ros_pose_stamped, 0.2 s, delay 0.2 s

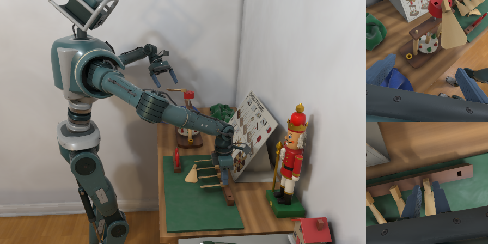R 426 -519 66, 8 -2 -100, -34 -94 -1, 22. L 466 153 258, 21 -64 -74, -95 -32 0, 110. Base. Camera -176 -1421 773, 39 83 -40, 91 -42 1
right_pose: {position: {x: 0.4262, y: -0.5185, z: 0.0663}, orientation: {x: 0.984, y: -0.174, z: 0.041, w: 0.004}}
right_gripper: {position: 0.0219}
left_pose: {position: {x: 0.4665, y: 0.1526, z: 0.2577}, orientation: {x: 0.756, y: -0.545, z: 0.294, w: 0.214}}
left_gripper: {position: 0.1100}
base: {forward: 0.0000, left: 0.0000, turn_left: 0.000}

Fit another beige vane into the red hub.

right_pose: {position: {x: 0.4272, y: -0.5186, z: 0.0532}, orientation: {x: 0.984, y: -0.175, z: 0.042, w: 0.005}}
left_pose: {position: {x: 0.4663, y: 0.1529, z: 0.2577}, orientation: {x: 0.756, y: -0.545, z: 0.294, w: 0.214}}
base: {forward: -0.0001, left: 0.0002, turn_left: 0.000}
